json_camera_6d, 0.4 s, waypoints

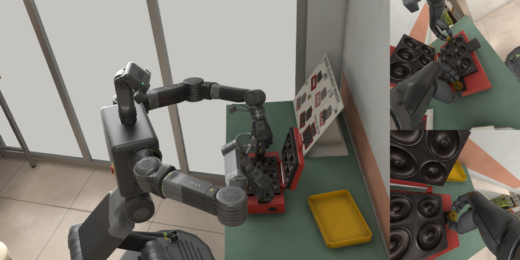R 256 248 1700, 13 76 63, 78 31 -54, 28, tips 15 25 125, 24 68 125, 7 68 125, -10 41 65, -21 39 60. L 271 84 1897, 13 77 63, -11 -62 78, 28, tips 15 -26 125, 24 -69 126, 6 -69 126, -10 -40 66, -21 -39 60. Base. Camera 1372, -12 -77 -62
{"right": {"position": [0.256, 0.248, 1.700], "rotation": [0.611, -0.563, 0.556, 0.781, 0.314, -0.540], "gripper": 0.028, "thumb": [0.015, 0.025, 0.125], "index": [0.024, 0.068, 0.125], "middle": [0.007, 0.068, 0.125], "ring": [-0.010, 0.041, 0.065], "little": [-0.021, 0.039, 0.060]}, "left": {"position": [0.271, 0.084, 1.897], "rotation": [-0.986, 0.169, -0.010, -0.113, -0.617, 0.779], "gripper": 0.028, "thumb": [0.015, -0.026, 0.125], "index": [0.024, -0.069, 0.126], "middle": [0.006, -0.069, 0.126], "ring": [-0.010, -0.040, 0.066], "little": [-0.021, -0.039, 0.060]}, "base": [0.000, 0.000, 0.000]}

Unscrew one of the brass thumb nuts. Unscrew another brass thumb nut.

{"right": {"position": [0.256, 0.250, 1.702], "rotation": [0.720, -0.502, 0.479, 0.683, 0.391, -0.617], "gripper": 0.005, "thumb": [0.017, 0.047, 0.118], "index": [0.023, 0.058, 0.123], "middle": [0.006, 0.059, 0.122], "ring": [-0.010, 0.041, 0.063], "little": [-0.021, 0.039, 0.058]}, "left": {"position": [0.271, 0.087, 1.898], "rotation": [-0.992, 0.078, 0.104, 0.031, -0.633, 0.774], "gripper": 0.006, "thumb": [0.016, -0.039, 0.122], "index": [0.023, -0.058, 0.124], "middle": [0.006, -0.059, 0.124], "ring": [-0.010, -0.040, 0.065], "little": [-0.021, -0.039, 0.059]}, "base": [0.000, 0.000, 0.000]}
